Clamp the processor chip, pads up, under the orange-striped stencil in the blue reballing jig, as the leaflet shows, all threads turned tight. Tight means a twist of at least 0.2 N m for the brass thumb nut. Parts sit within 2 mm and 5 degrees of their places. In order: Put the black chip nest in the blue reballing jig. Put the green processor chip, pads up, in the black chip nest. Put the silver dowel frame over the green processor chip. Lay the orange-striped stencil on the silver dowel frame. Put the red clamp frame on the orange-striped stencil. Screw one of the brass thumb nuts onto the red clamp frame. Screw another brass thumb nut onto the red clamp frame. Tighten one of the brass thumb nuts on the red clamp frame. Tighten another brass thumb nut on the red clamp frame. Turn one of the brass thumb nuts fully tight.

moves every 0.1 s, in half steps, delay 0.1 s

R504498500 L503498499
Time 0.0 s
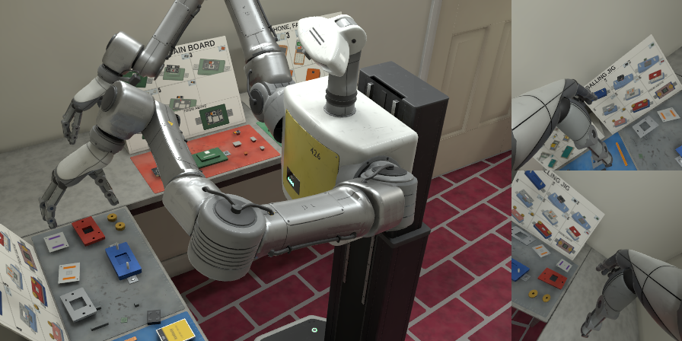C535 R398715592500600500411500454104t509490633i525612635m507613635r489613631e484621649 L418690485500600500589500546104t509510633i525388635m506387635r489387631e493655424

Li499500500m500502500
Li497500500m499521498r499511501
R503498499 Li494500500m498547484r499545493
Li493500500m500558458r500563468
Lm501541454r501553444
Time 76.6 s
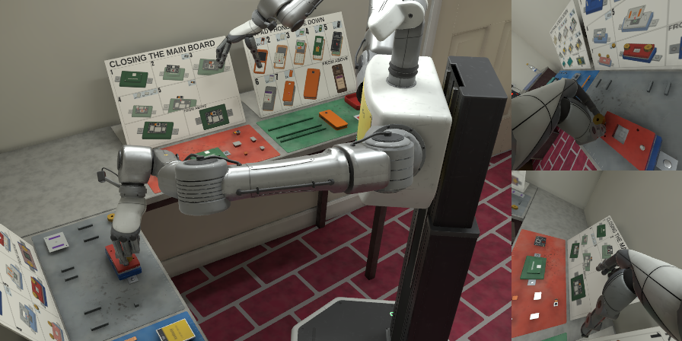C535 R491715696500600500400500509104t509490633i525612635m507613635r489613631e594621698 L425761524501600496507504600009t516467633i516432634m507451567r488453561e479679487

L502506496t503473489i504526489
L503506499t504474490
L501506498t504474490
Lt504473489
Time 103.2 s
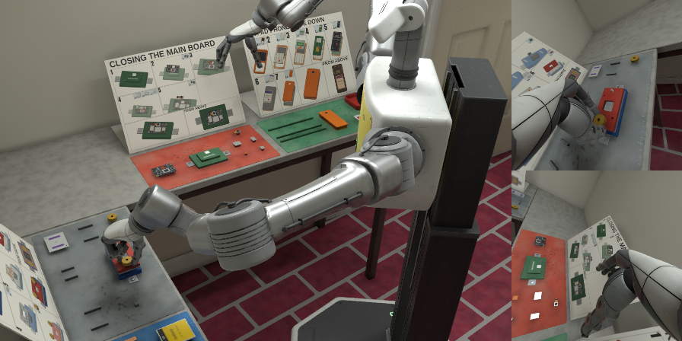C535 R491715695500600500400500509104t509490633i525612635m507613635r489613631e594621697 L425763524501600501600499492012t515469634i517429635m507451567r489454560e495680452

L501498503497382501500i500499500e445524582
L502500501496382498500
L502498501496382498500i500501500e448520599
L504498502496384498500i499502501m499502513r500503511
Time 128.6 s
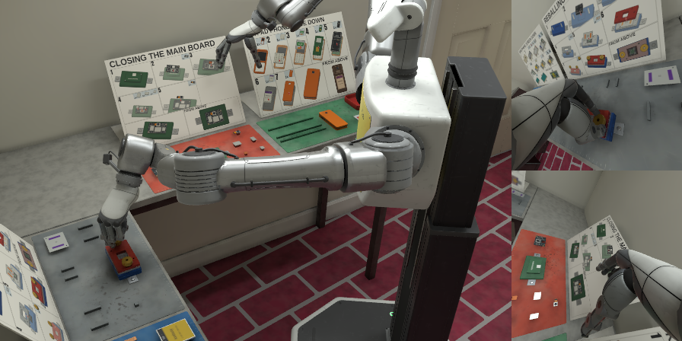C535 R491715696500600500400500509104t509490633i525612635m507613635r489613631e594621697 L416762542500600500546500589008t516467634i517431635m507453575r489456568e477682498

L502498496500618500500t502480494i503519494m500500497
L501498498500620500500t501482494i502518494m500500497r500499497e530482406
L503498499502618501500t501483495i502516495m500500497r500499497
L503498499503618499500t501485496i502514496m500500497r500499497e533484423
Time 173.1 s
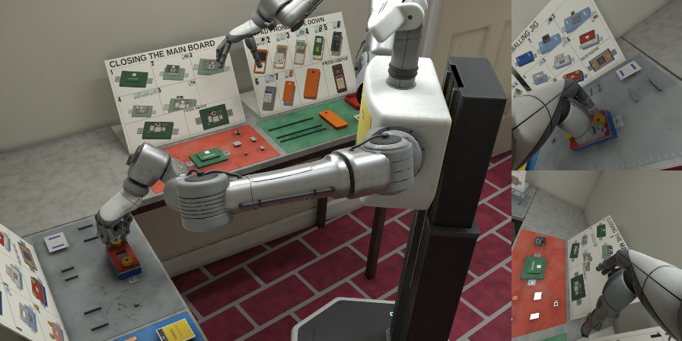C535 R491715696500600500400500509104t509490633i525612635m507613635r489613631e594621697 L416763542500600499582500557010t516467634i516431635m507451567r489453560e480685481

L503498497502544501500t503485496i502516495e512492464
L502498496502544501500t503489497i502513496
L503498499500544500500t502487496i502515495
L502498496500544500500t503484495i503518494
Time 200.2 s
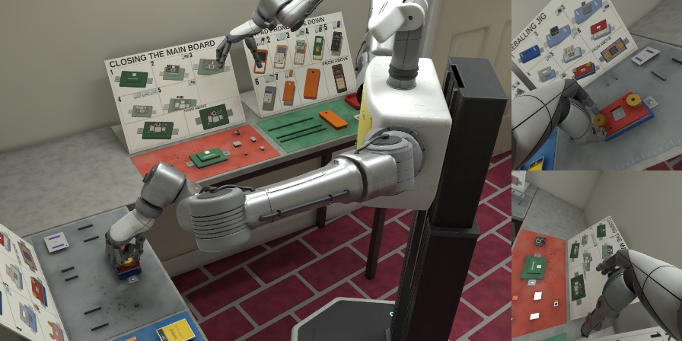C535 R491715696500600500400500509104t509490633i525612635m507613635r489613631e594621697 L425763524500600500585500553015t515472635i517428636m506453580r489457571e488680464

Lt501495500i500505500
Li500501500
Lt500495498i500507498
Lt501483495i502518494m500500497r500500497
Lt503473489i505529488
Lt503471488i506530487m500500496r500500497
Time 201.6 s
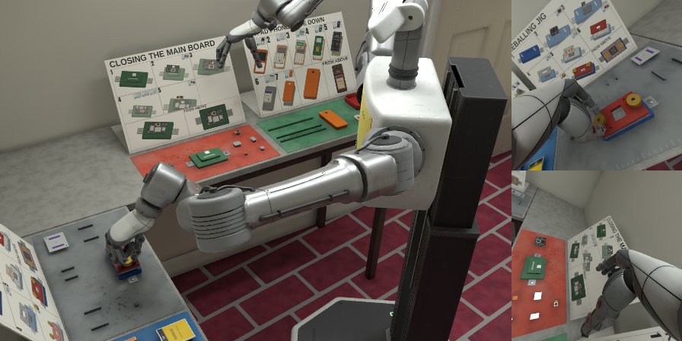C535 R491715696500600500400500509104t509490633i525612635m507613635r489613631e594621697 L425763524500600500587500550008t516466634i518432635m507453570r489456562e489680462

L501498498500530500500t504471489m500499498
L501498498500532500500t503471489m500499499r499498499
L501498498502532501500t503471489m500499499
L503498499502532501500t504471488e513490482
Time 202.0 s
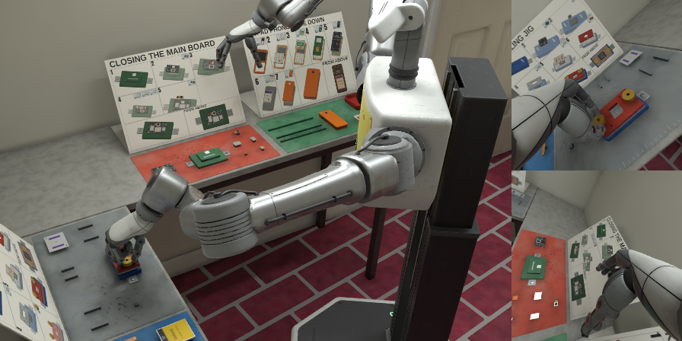C535 R491715696500600500400500509104t509490633i525612635m507613635r489613631e594621697 L425763524500600499594500533008t516466634i518432635m507452568r489454561e490680459

L503498499500532500500t504471488
L503498499500526500500t504471488
Lt504471489
Lt504471489
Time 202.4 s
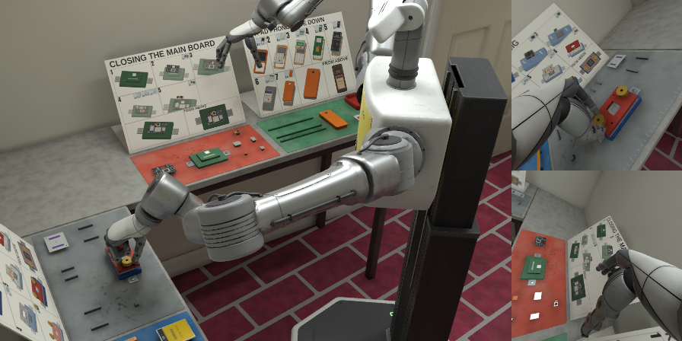C535 R491715696500600500400500509104t509490633i525612635m507613635r489613631e594621697 L425763524500600499599500513009t516466634i518432635m507451568r488453560e493678456

Lt504471489
Lt504471489
Lt502485496i502516495
Lt500499500i500501500
Lt500501500i500499500
hold
Lt500500499i500500499
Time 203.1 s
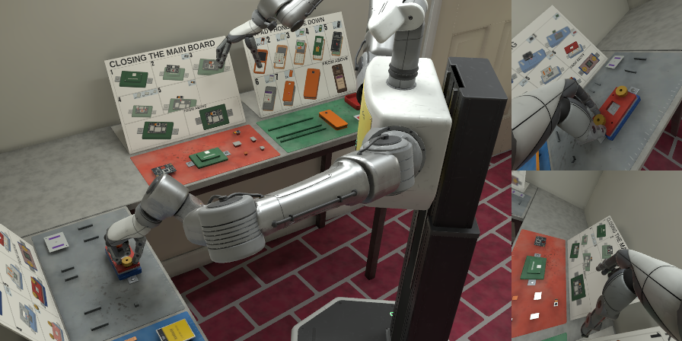C535 R491715696500600500400500509104t509490633i525612635m507613635r489613631e594621697 L425763524500600500599500511012t515468634i517429636m507451568r488453560e493678455

Lt500501500i500500499
Lt499505500i500496500m500500501
Lt499506500i500495500m500501506r500502505
Lt499504500i499496500m500502508r501503507
Li499499500m500502508r501503507
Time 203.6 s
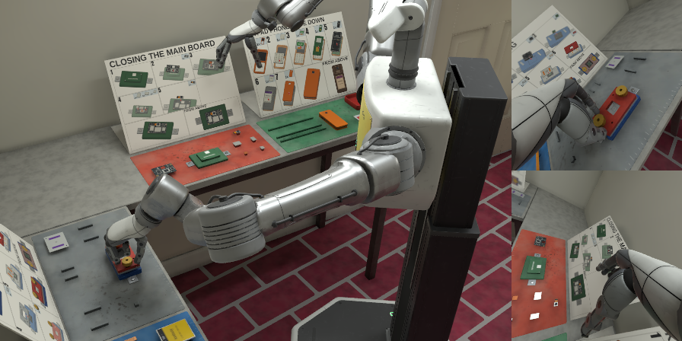C535 R491715696500600500400500509104t509490633i525612635m507613635r489613631e594621697 L425763524500600500599500511019t515473634i517425635m507452571r489455563e493678455

Lm500500506r500501506
Lm500500502r500500504
Li500501500m500500502
Lm500500502
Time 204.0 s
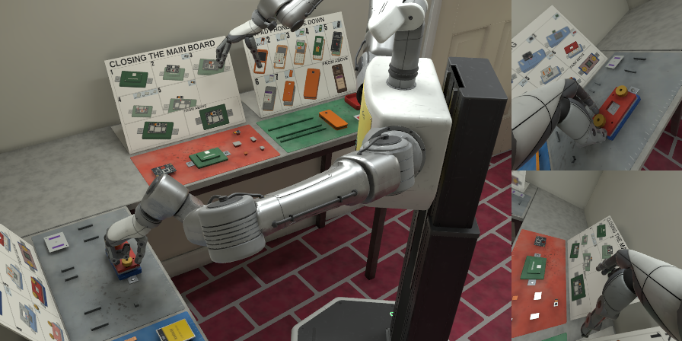C535 R491715696500600500400500509104t509490633i525612635m507613635r489613631e594621697 L425763524500600500599500511019t515474634i516424635m507454578r489457571e493678455

hold
Lt501497500i500503500
Lt501496500i500505500
Lt501496500
Lt501497500i500505500
Lt500497500i500505500
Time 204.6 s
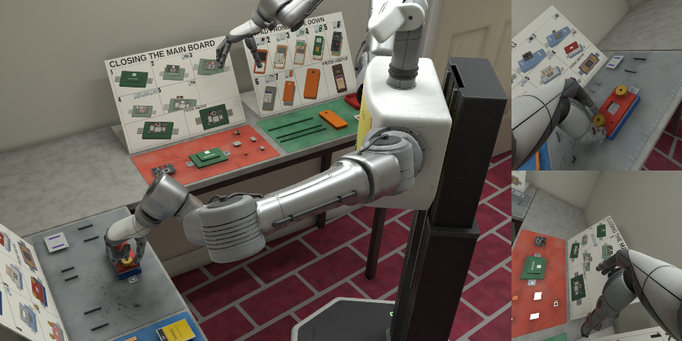C535 R491715696500600500400500509104t509490633i525612635m507613635r489613631e594621697 L425763524500600500599500511013t515470634i517428636m507454580r489457571e493678455

Lt501497501i500501500
Lt501497500
Lt501491497i502513496m500500499r500500499
Lt502480493i504525492m500500497r500500497
Lt503471488i506533486m500500496
Lt503472489i505531487r500500497
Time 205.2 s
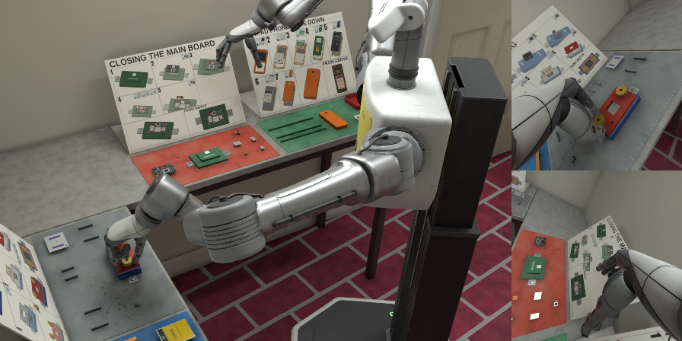C535 R491715696500600500400500509104t509490633i525612635m507613635r489613631e594621697 L425763524500600500599500511009t516467634i517431635m507453579r489456570e493678455

Lt503471489m500500497r500500497
Lt503471489m500500497r500500497
Lt503471489i506531487m500500497r500500497
Lt503471489m500500497r500499497
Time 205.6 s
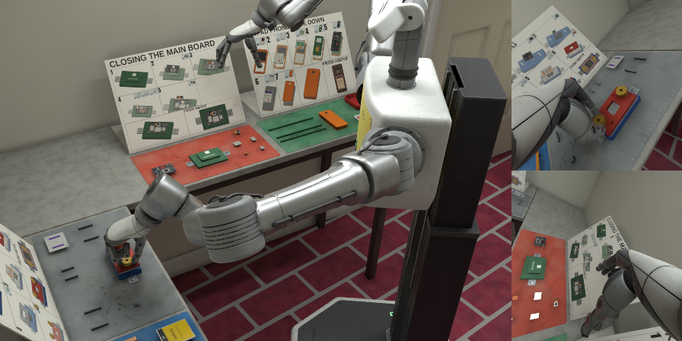C535 R491715696500600500400500509104t509490633i525612635m507613635r489613631e594621697 L425763524500600500599500511008t516467634i516432635m507453575r489456566e493678455

L503498499500510500500t503471489m500500497r500499497
L503498499500526500500t503471489m500500497r500499497
L503498499500538500500t503471489m500500497r500499498
L503498497502542501500t503471489m500499497
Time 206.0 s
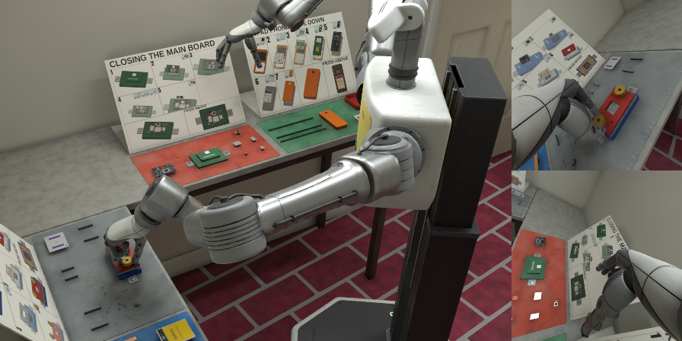C535 R491715696500600500400500509104t509490633i525612635m507613635r489613631e594621697 L425763524500600500600500503008t516467634i516432636m507453571r489455562e494678454

L501498498502542501500t503471488r500498499
L501498498500542500500t503472488m500499499
L503498499500542500500t502471488e507478494
L503498499503542499500t502472489
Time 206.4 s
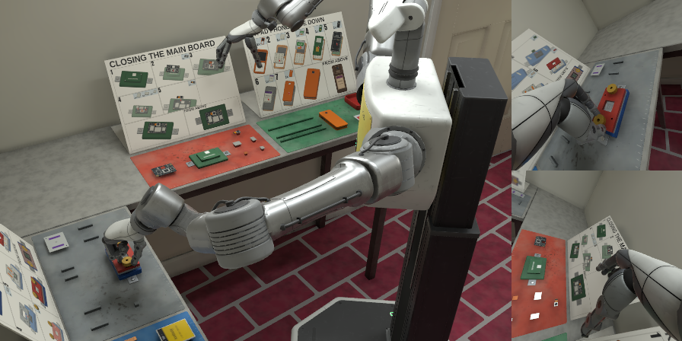C535 R491715695500600500400500509104t509490633i525612635m507613635r489613631e594621697 L425763524500600499597500474009t516467634i516432636m507452568r489453560e497676450

L501498498503544499500t502472489
L501498498500544500500t502472489
L503498499500534500500t502472489i506532486
Lt502472489
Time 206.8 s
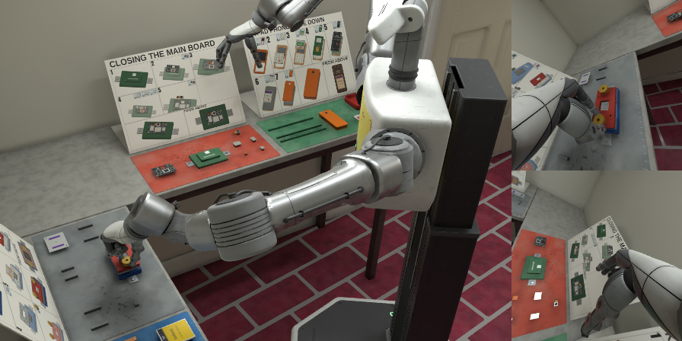C535 R491715695500600500400500509104t509490633i525612635m507613635r489613631e594621697 L425763524500600500585500447009t516467634i516431636m507452568r489453560e498671450

Lt502472489
L503498499500502500500t502472489
Lt502472489
Lt501485496i503517495
Lt500501500i500501500
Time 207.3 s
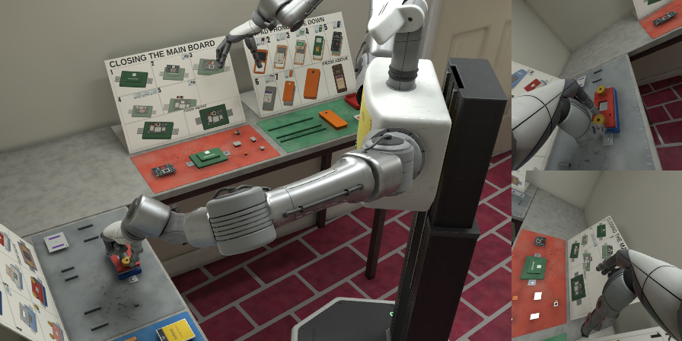C535 R491715695500600500400500509104t509490633i525612635m507613635r489613631e594621697 L425763524500600500581501441009t516467634i516431636m507452568r489453560e498670451

Li500499500
hold
Lt500500499i500500499
Lt500501500i500500499
Lt499504500i500496500m500500501
Lt499506500i500495500m500500502r500502505
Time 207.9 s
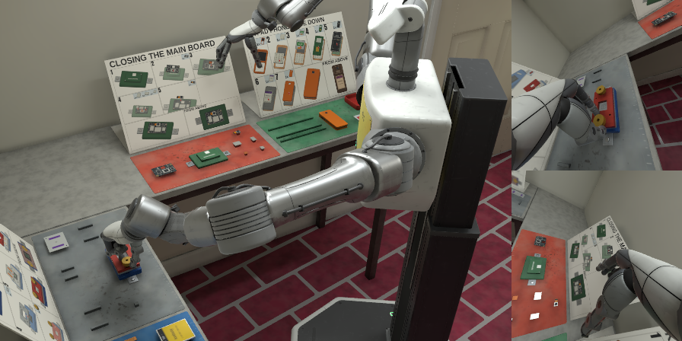C535 R491715695500600500400500509104t509490633i525612635m507613635r489613631e594621697 L425763524500600500580500440013t515469633i516429636m507452568r489453560e497669451

Lt499504500i500496500m500502508
Li500499500m499501509r500501506
Lt500499501i500501500m499501508r500501506
Lm500499505r500501505
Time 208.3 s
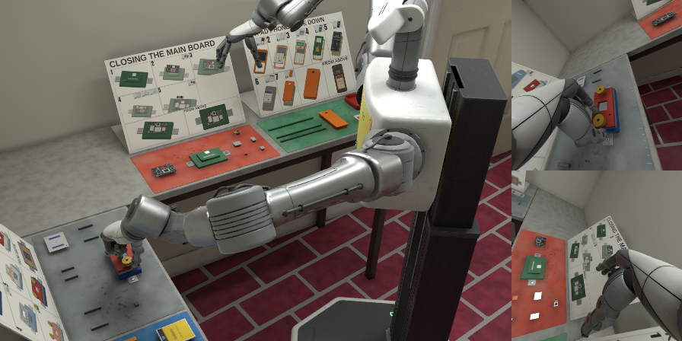C535 R491715695500600500400500509104t509490633i525612635m507613635r489613631e594621697 L425763524500600500580500440019t515474634i516424636m507453576r489455566e497669451

Lr500501504
hold
hold
L501482498
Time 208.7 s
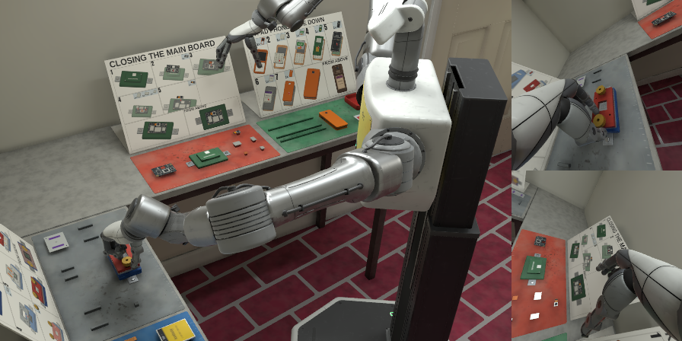C535 R491715695500600500400500509104t509490633i525612635m507613635r489613631e594621697 L425763524500600500580500440018t515473635i516425636m507453580r489456571e497669451

L500466500500498500500t500501500i500499500
L499462506500488500500t500502500i500498500
L497470512500476500500
L493480515500466500500
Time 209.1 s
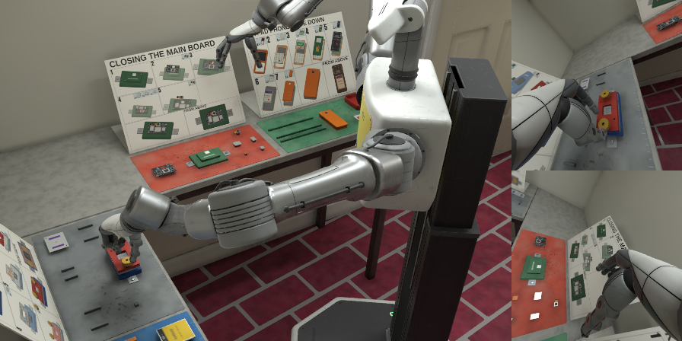C535 R491715696500600500400500509104t509490633i525612635m507613635r489613631e594621697 L425757525500600500585500447021t514475635i516423636m507453580r489456571e498667451

L492486516500462500500t500501500
L492492516500462500500
L492494516500464500500e478510525
L492496516500464500500e475508530
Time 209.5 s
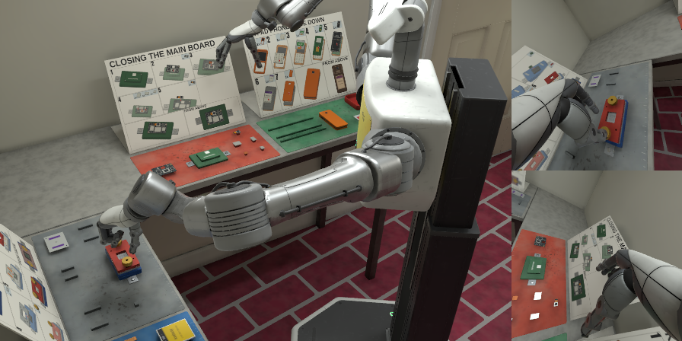C535 R491715696500600500400500509104t509490633i525612635m507613635r489613631e594621697 L423755528500600500595500469021t514475635i516423636m507453580r489456571e496669452

L492496516499462502500e476506533
L494498517499462502500
L492496516500462500500
L492498516500462500500
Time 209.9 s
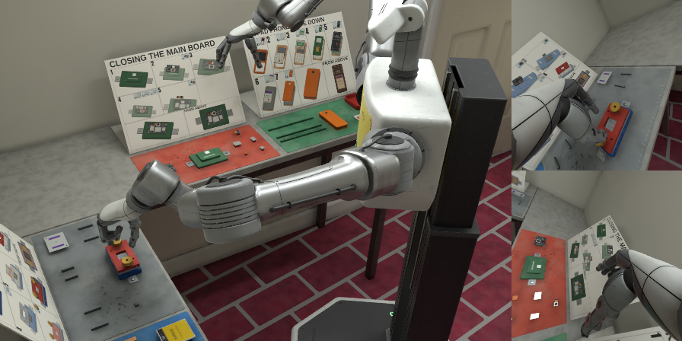C535 R491715696500600500400500509104t509490633i525612635m507613635r489613631e594621697 L421755532500600501600500499021t514475635i516423636m507453580r489456571e491671460

L492500516498462499500
L492500516498464499500
L492498516499462502500
L493500515499462502500
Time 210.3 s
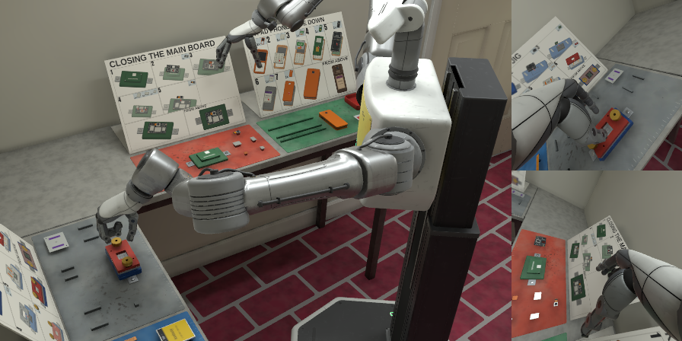C535 R491715696500600500400500509104t509490633i525612635m507613635r489613631e594621697 L419755536500600501597500525021t514475635i516423636m507453580r489456571e486673468

L493500515498462499500e475502555
L492502516498464499500
L492502518499464502500
L493506515499464502500
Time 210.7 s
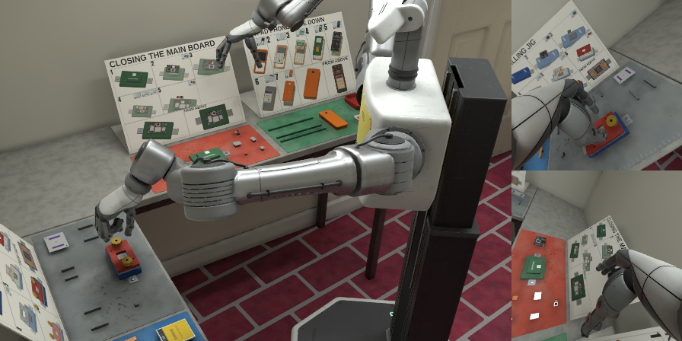C535 R491715696500600500400500509104t509490633i525612635m507613635r489613631e594621697 L417756539500600500588500547021t514475635i516423636m507453580r489456571e483673476

L492508512500466500500
L495520506498476499500
L498530504500488500500
L502530501
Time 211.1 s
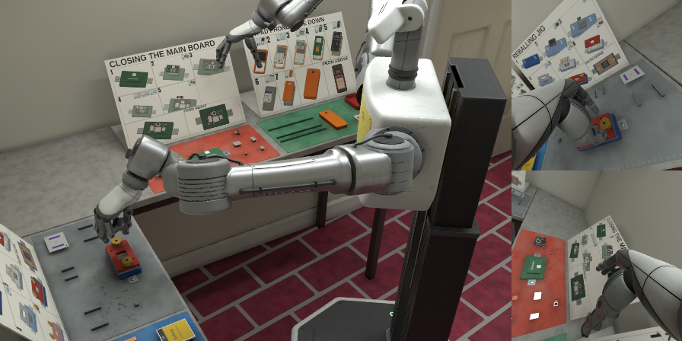C535 R491715696500600500400500509104t509490633i525612635m507613635r489613631e594621697 L416760541500600500576500565021t514475635i516423636m507453580r489456571e479678485

L503524499
L503514499
L501504498
hold
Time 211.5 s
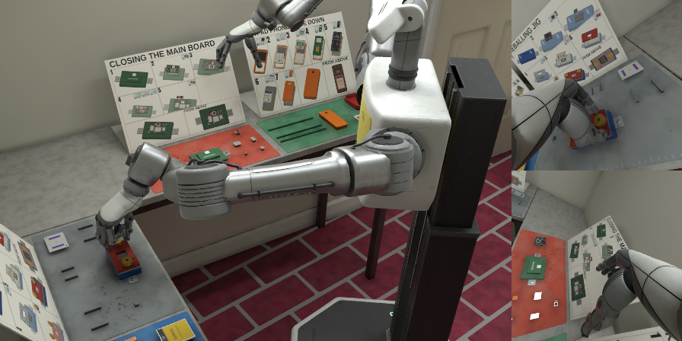C535 R491715696500600500400500509104t509490633i525612635m507613635r489613631e594621697 L416763541500600500576500565021t514475635i516423636m507453580r489456571e479681486

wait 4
L502498496
Le497496505
hold
hold
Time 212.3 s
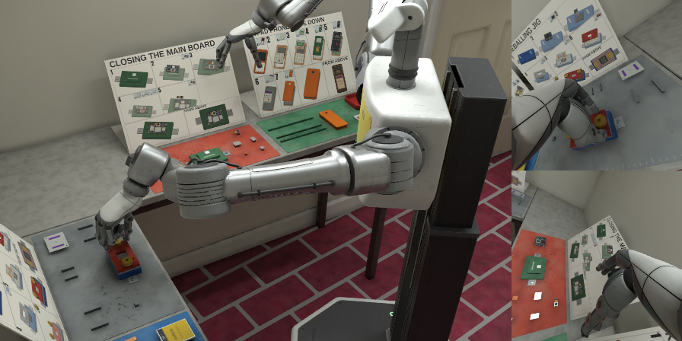C535 R491715696500600500400500509104t509490633i525612635m507613635r489613631e594621697 L416763541500600500576500565021t514475635i516423636m507453580r489456571e479680485

hold
L503500499500500500500t500499500i500502500
Lt501497500i500503500
Lt501494500i500506500
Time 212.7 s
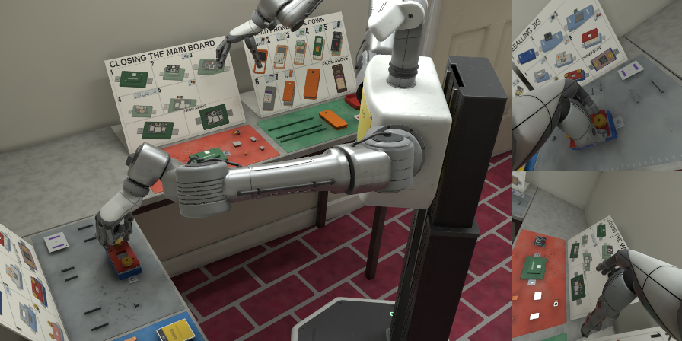C535 R491715696500600500400500509104t509490633i525612635m507613635r489613631e594621698 L416763541500600500576500565021t514475635i516424636m507453580r489456571e479680486

Lt501494500i500506500
Lt501495500i500506500
Lt501495500i500506500
Lt500499499i500503499
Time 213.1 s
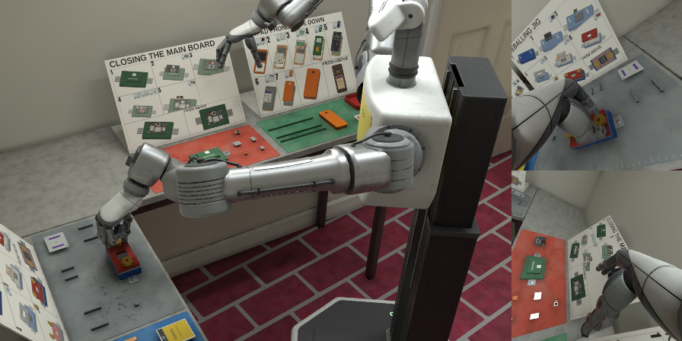C535 R491715696500600500400500509104t509490633i525612635m507613635r489613631e594621698 L416764541500600500576500565012t515469635i516430636m507453580r489456571e479680486

Lt501488496i502513496m500500499r500500499
Lt502477492i504524491m500500496r500500497
Lt503469488i505530487
L503498499t503470488m500500497r500500497
L503498499500500500500t503470488i504530487m500500497r500500497
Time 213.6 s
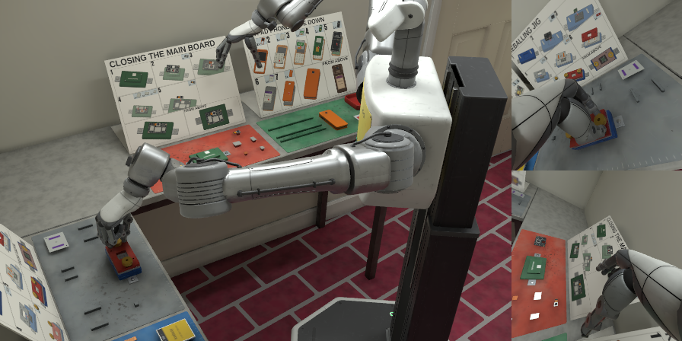C535 R491715696500600500400500509104t509490633i525612635m507613635r489613631e594621698 L416764541500600500576500565009t516467634i520432635m507452576r489456568e479680486

Lt503470489m500500497r500500497
Lt503471489m500500497r500500497
L498498504500504500500t503471489m500500497r500499497
L499498502500518500500t504470488m500500497r500499497
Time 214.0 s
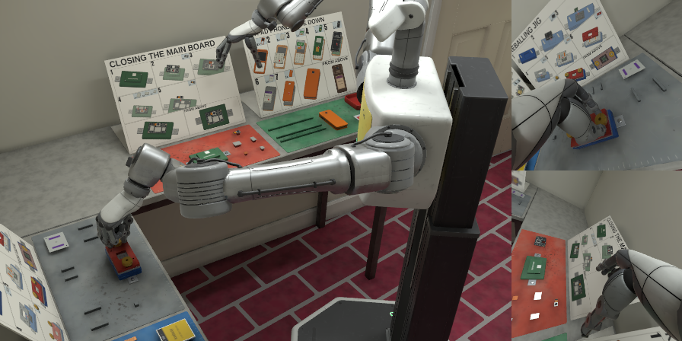C535 R491715695500600500400500509104t509490633i525612635m507613635r489613631e594621698 L416764541500600500576500565008t516467634i520432635m507452573r489456565e479680486

L501498503500534500500t504470488m500500497r500499497
L501498503502544501500t504470488m500500497
L500498504503546499500t504471489m500499498r500499498
L500498504503546499500e512494470
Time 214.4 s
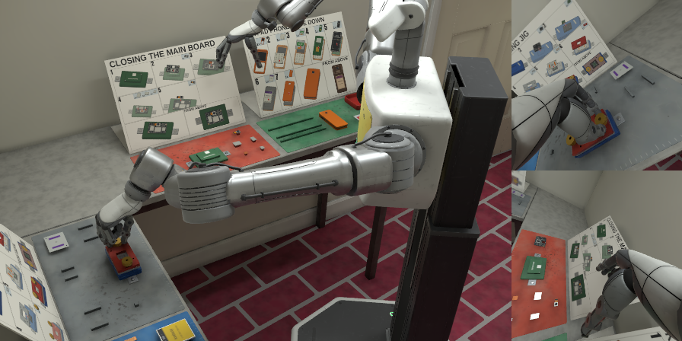C535 R491715695500600500400500509104t509490633i525612635m507613635r489613631e594621698 L416764541500600499589500546008t516466634i520432636m507452569r489455561e480679481

L502498501502546501500
L503498499502546501500
L503498499502546501500
L502498496500546500500e513492473
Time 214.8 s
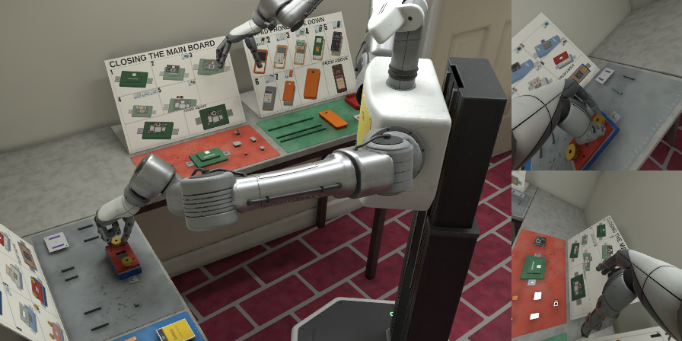C535 R491715696500600500400500509104t509490633i525612635m507613635r489613631e594621697 L416764542500600499599500511008t516466634i521433636m507451568r489454560e483678473

L503498495500542500500
L502498492502528501500
hold
L500498487
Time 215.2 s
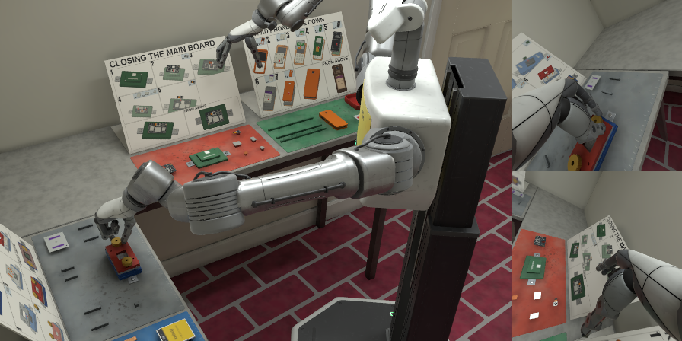C535 R491715696500600500400500509104t509490633i525612635m507613635r489613631e594621697 L416764543499600500600501490005t516464633i521435635m507451568r489454560e485677470

L502498496500500500500
L502498496500498500500t507473489i501527487m500500499r500499500
hold
Lt502478491i502521490
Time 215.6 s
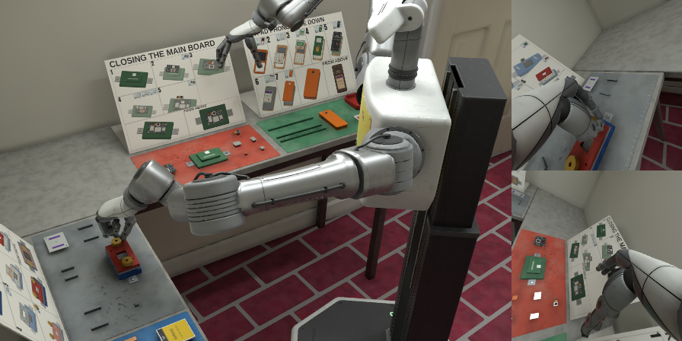C535 R491715696500600500400500509104t509490633i525612635m507613635r489613631e594621697 L417764545500600501599500489000t518455631i520443632m507451568r489454560e485677470

L498498479t501481492
Lt501481492
L503498495500500500500t501480491i504521490
Lt501480491
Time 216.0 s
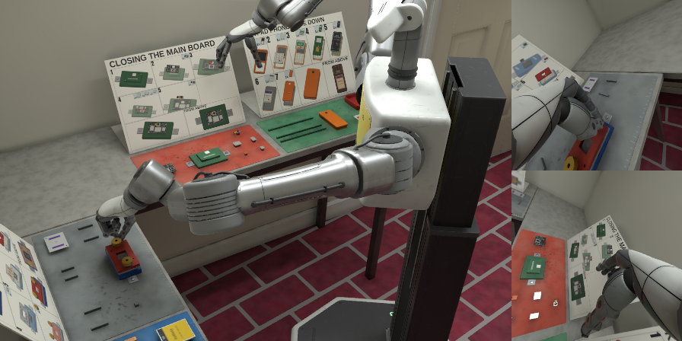C535 R491715696500600500400500509104t509490633i525612635m507613635r489613631e594621697 L417764545500600501599501489000t518454631i518443633m507452567r489453560e485677470

Lt501480490i504522489
Lt502479490
Lt502479490i504522489
L503498499500500500500t502479490
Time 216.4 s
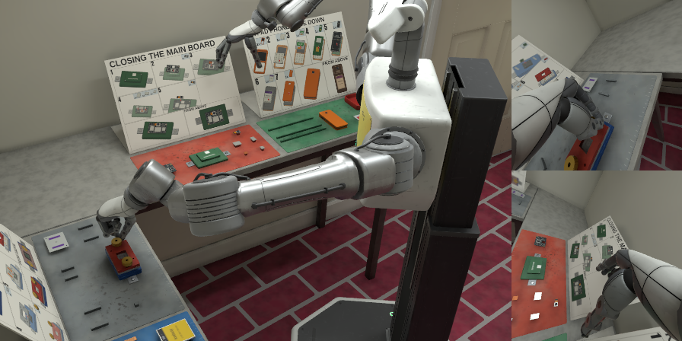C535 R491715696500600500400500509104t509490633i525612635m507613635r489613631e594621697 L417764545500600501599500488000t518454631i519445633m507452567r489453560e485677470

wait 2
Lt504480490i504521489
Li504520489
Lt504481490i505519489
Lt502490494i502511494m500500502r500501502
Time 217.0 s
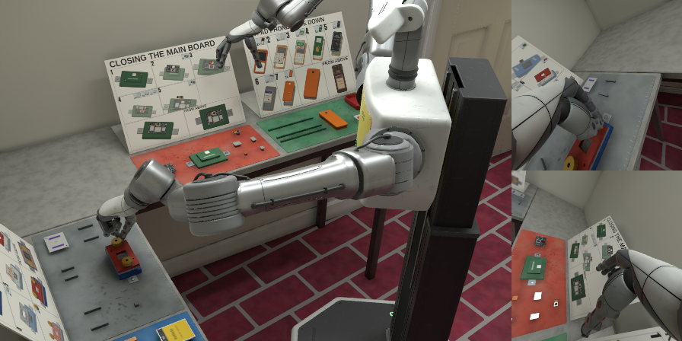C535 R491715696500600500400500509104t509490633i525612635m507613635r489613631e594621697 L417763546500600501599500488000t518455631i518445633m507451567r489453560e485677470

Lt499510500i500489502m500501505r500502505
Lt495528502i498471504m500503509r500503509
L501498498t495529502i498469504m499501506r500502508
Lt496521502i498477502m499500504r500501506
